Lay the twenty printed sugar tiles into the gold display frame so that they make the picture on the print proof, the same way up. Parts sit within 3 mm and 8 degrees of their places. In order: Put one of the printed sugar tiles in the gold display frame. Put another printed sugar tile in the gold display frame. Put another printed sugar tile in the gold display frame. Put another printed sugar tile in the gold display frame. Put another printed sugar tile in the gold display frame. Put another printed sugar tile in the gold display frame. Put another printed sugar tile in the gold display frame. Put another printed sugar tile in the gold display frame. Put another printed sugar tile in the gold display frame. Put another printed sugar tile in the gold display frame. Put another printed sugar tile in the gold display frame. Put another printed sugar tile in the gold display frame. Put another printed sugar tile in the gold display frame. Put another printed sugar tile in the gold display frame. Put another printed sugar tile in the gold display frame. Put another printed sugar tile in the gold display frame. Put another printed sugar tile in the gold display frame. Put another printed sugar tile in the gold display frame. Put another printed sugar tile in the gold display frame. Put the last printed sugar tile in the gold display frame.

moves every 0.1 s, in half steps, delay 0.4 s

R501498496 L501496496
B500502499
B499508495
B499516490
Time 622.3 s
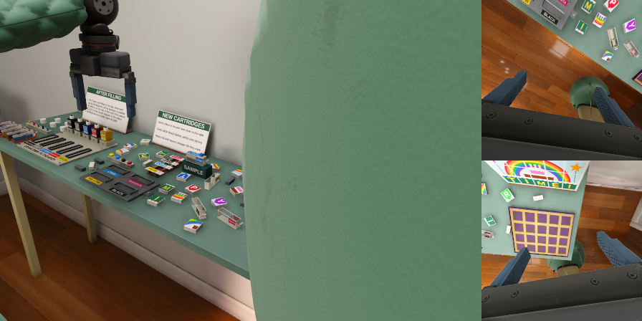C525 R589561406500600500598500478110e684525325 L428558419499600500598501478110e351537325

B499525486
B498533482
B498540477
B498546473
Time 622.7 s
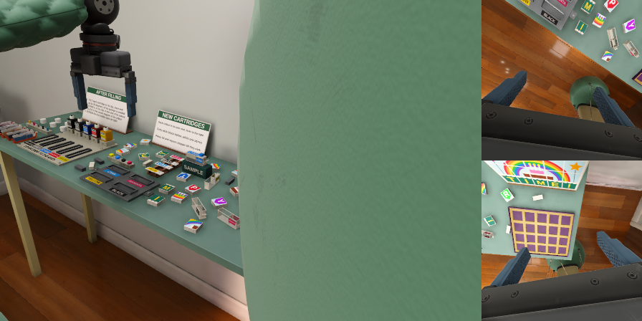C525 R589561405500600500597500477110e684525325 L428558420499600500597501477110e350537326

B498551471
B497555468
B497558467
B497559467
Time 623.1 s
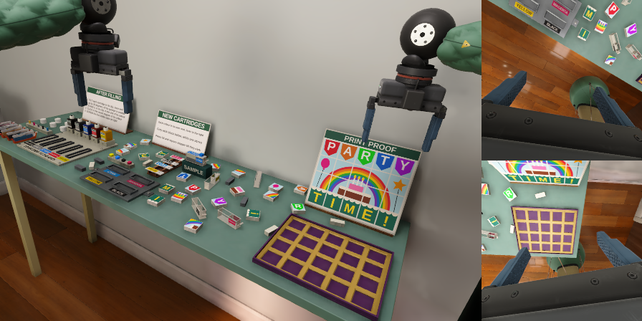C525 R583561404500600500596500472110e675525319 L423558428500600500596500472110e342538337

B498560466
B498559466
B498557467
L503496497 B497554469
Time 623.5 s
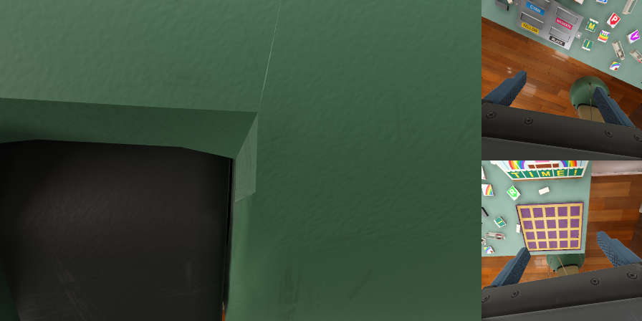C525 R576561402500600500593500463110e660525309 L418558441500600500593500464110e330538357

B497548472
B498544475
B499536479
R503498499 B499529484
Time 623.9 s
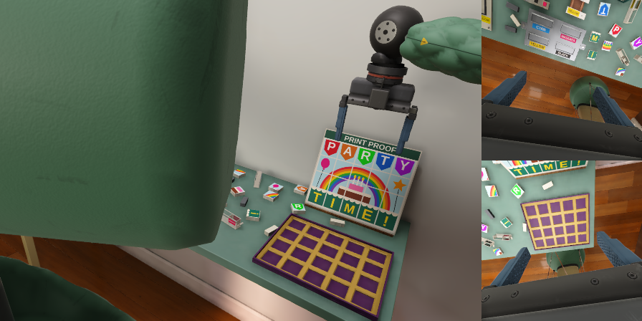C525 R568561402500600500589500455110e642525300 L415558455500600500589500455110e318537380

B498520488
B499512493
hold
hold
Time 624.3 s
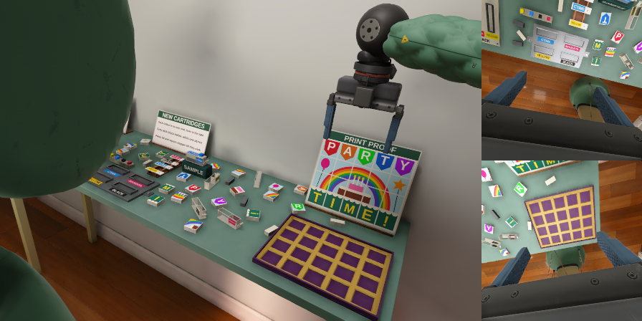C525 R562561401500600500586500449110e629525295 L413558465500600500586500449110e311537397

hold
hold
hold
hold
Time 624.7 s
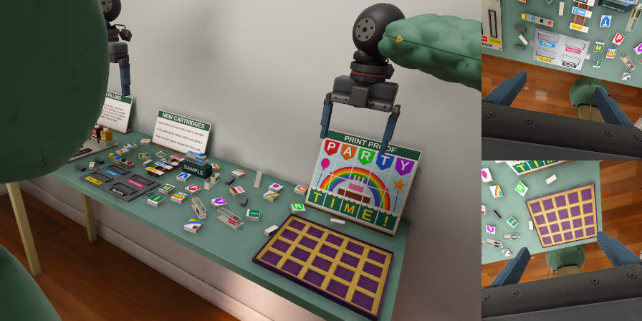C525 R561561401500600500585500447110e624525293 L413558467499600500585501447110e309537403

hold
hold
R523496482 L512508496500512500460e512504514
R547494467 L525520495500524500460e516512522
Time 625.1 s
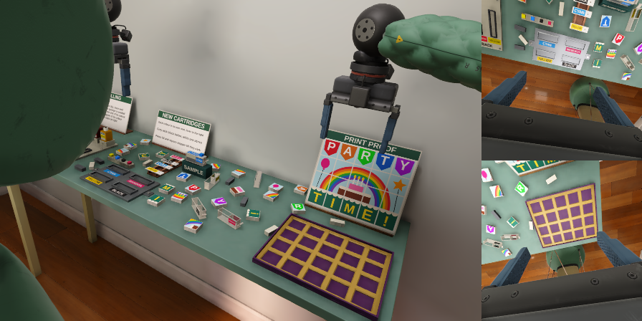C525 R560561401500600500585500447110e624525294 L413558467500600500585500448110e309537403

R574492453 L538534493500534500460
R588492444 L545538492500538500460
R594492438e528524427 L547544490500540500500
R594492438e524522428 L547546492501538498500
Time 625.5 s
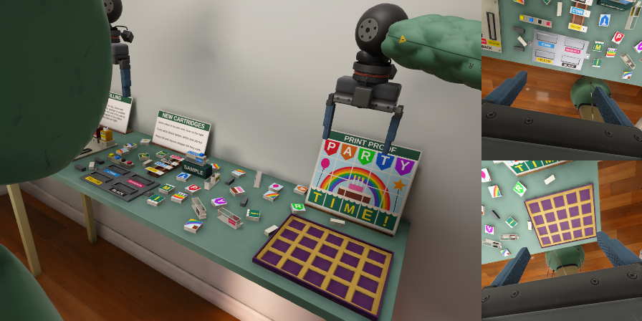C525 R563561399500600500585500447110e625525293 L414560467500600500582500443098e309538404

R591492439e522526432 L547546492501538498500
R591494439500500500500e520528433 L547544492500538500500
R593496440e518528432 L549546493500538500500
R593498440e514528437 L548546495500538500500
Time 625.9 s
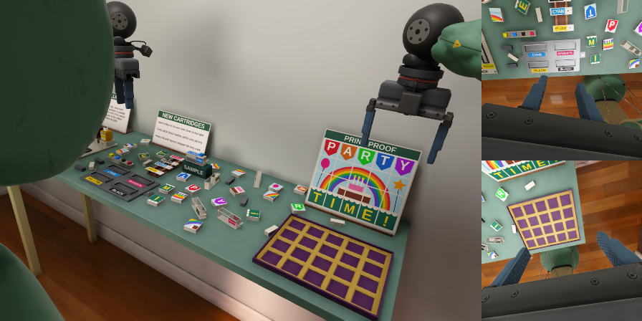C525 R581560389500600500585500447110e631529278 L423569466499600500564500424047e313539407

R593498440e512526437 L546546494500538500500
R596498439 L547548492501538498500
R593500440 L547546490503538499500
R594500438 L549548493502538501500e543512537
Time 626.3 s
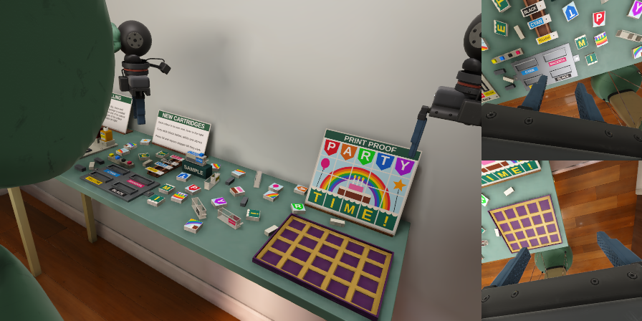C525 R599559377500600500585500448110e635534261 L432579465500600500542500409047e318538411

R591502441 L546548494500538500500
R590502443e502522454 L546550494498538499500
R585504446e500518460 L546548494501538498500
R578502448e500518462 L546548494501538498500
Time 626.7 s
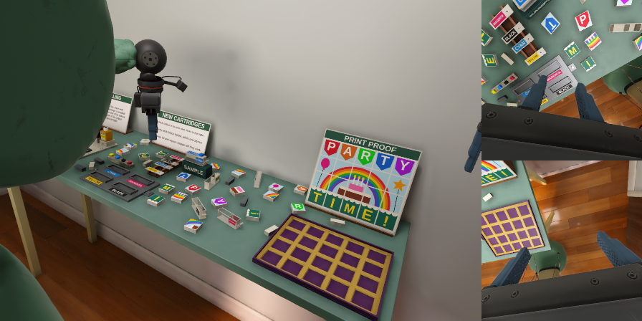C525 R619559365499600500585501448110e637540247 L442589464500600500515501401047e324537416

R563502455e500516475 L544550493501538498500
R546500469 L546552494500538500500
R525498483 L546552494500538500500
L546552496500538500500
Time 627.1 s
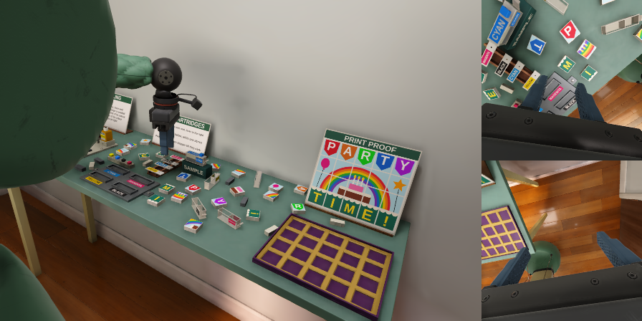C525 R637560354499600500585501448110e638545235 L452600463500600500488500401047e331539422

L541548497501536498500e549506529
L537544495501538498500e548504526
L532536493501538498500
L521526494500536500500
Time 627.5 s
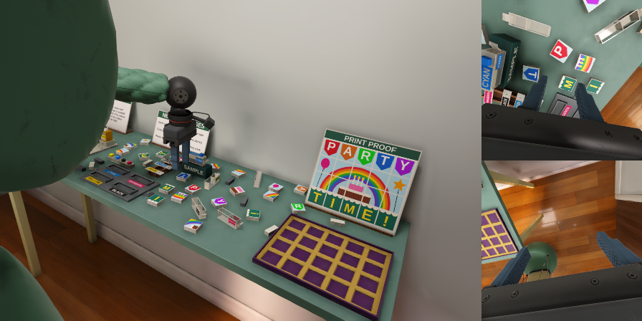C525 R646561348499600500585501447110e638548229 L462611462499600500462500408047e340540428

L511514497500524500500
hold
hold
hold
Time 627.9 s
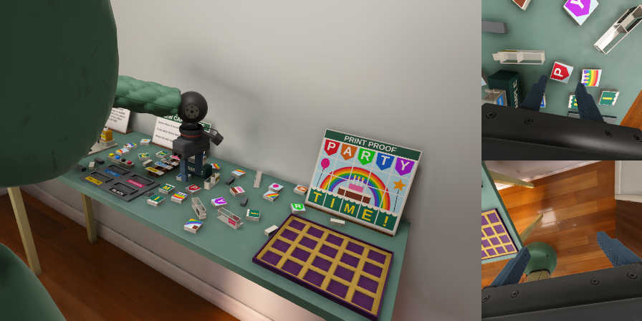C525 R646561348500600500585500447110e638548229 L470620461500600500439500421047e348541432

hold
hold
R496494501 L494496498
R494494500
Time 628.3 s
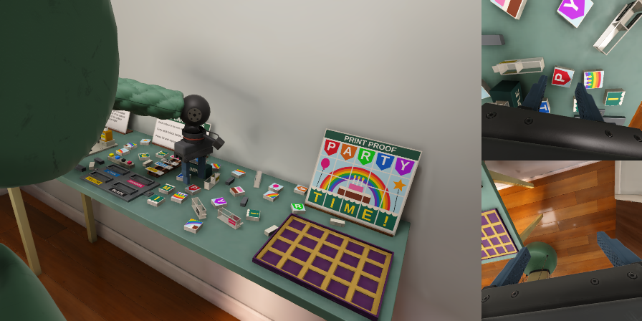C525 R646561348500600500585500447110e638548229 L471621461500600500433500426047e349542433

R494494498
L498496499
hold
L498498499
L496518501502498501500
L494542500e514512509
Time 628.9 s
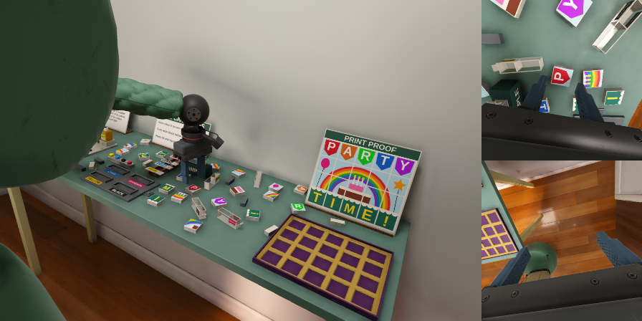C525 R645561348500600500585500447110e638548229 L470621461500600500433500426047e349542433

L494546500500498500500
L496530501501498498484
L498514499
L498502499
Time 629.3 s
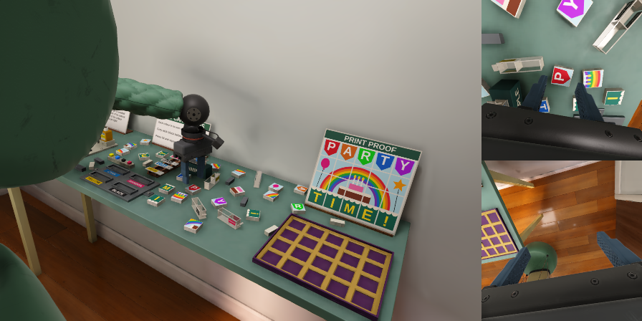C525 R645561348500600500585500447110e638548229 L470622461499600500434500425047e349542433

L498496499
hold
hold
hold
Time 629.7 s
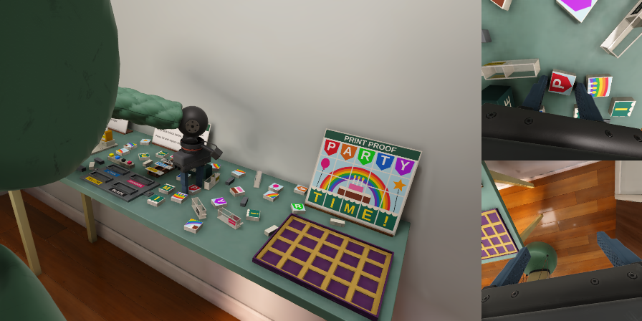C525 R645561348500600500585500447110e638548229 L470629461500600501434500424037e349545434

L498494499
L498488499
L498468499
L501448498
L519446487500498500500e528474505
L544462474e552472515
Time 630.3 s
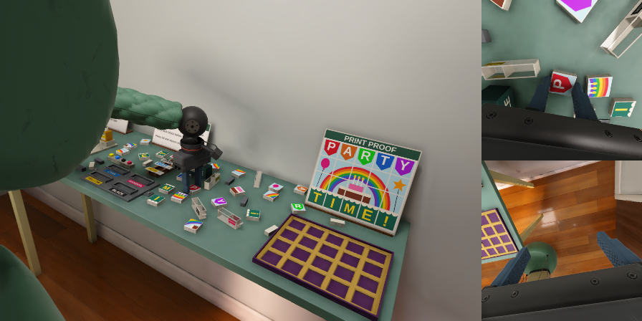C525 R645561348500600500585500447110e638548229 L470629461500600501434501424035e349545434

L574478461499496502500e580470524
L593488453500494500500e596478529
L603492448500494500500e606478528
L604492446499494497500e611482526
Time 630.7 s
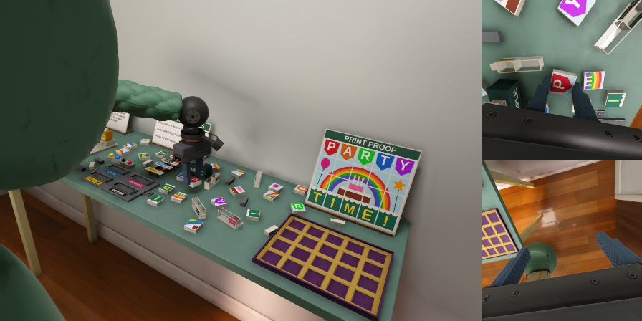C525 R645560348500600500585500447110e638548229 L471621461500600501435501424035e349542433

L602494445499494497500e611484522
L604494446501494498500e616488519
L606496446500494500500e622488514
L606500446500494500500e623490511
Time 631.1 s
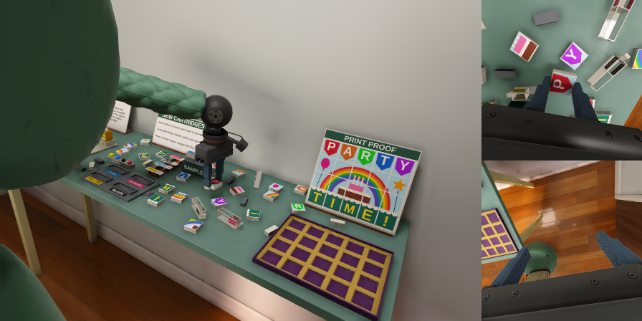C525 R645561348500600500585500447110e638548229 L489618452499600501438500422035e366536437

L606502446500494500500e624494507
L602502445501494498500e621500502
L597504448501494498500e614502497
L591506452501494498500e607506495
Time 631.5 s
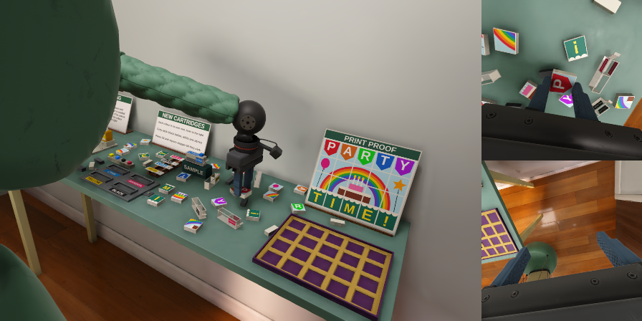C525 R645561348500600500585500447110e638548229 L510617441499600501441500419035e388531441

L576512462501494498500e596514496
L555522472e575520497
L530518485498496499500
hold
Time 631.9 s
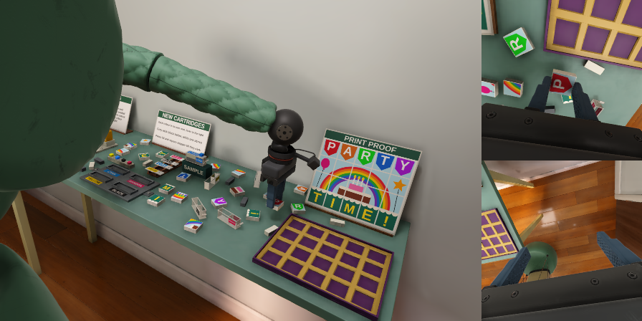C525 R645561348500600500585500447110e638548229 L532619430499600501444500417035e410529441

L499498497
hold
L498498499
L497510501
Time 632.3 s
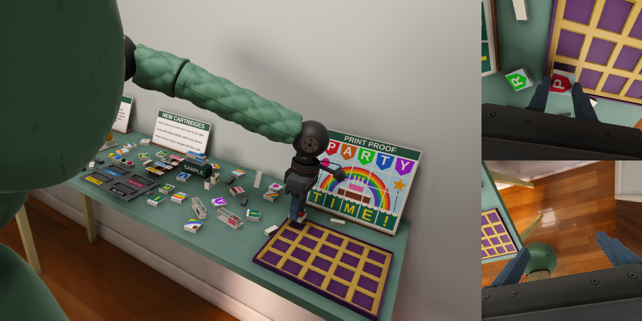C525 R645561348500600500585500447110e638548229 L545623424499600501447500415035e424531439

L497524501
L496526499501502498500
L496518499501502498510
L496506499502500501504
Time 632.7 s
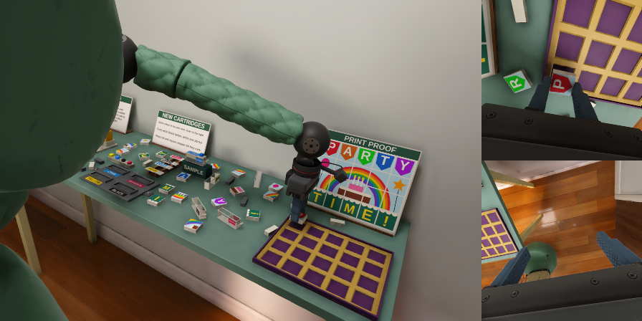C525 R645561348500600500585500447110e638548229 L545623423499600500448500415035e425531440

hold
hold
hold
hold
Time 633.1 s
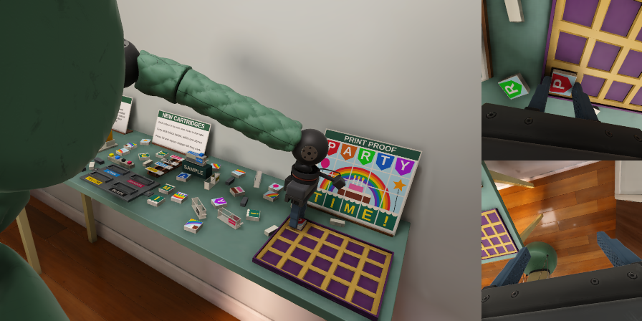C525 R645561348500600500585500447110e638548229 L545628423500600500447500415041e425534440

hold
hold
hold
hold
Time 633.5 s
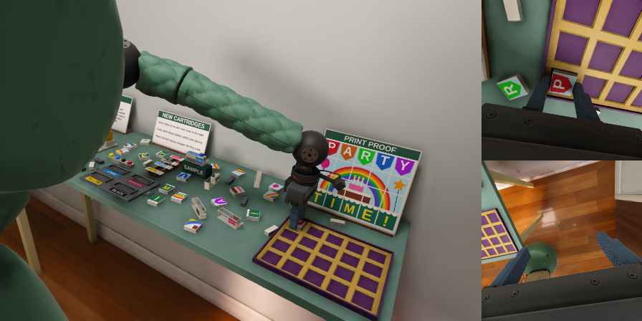C525 R645561348500600500585500447110e638548229 L545628424499600501447500415039e426534440

L498472499e508492496
L497450503499500497500e499486496
L494450523497500495500e487494500
L490474551496500494540e480516508
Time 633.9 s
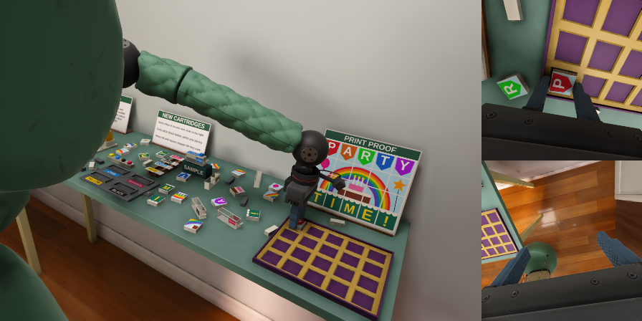C525 R645561348500600500585500447110e638548229 L545628424499600501447500415039e425534440

L490488583496500492540e477530513
L490492600494500492540e478538516
L496496608494498492537e487542515
L508496606497498491500e504542512
